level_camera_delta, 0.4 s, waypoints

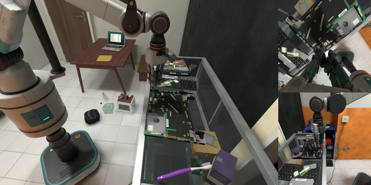R 74 357 537, 0 100 -1, -88 0 -47, 20. Camera 1462, 0 63 78, 100 0 0

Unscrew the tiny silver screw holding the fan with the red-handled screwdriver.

R500502500501459501481
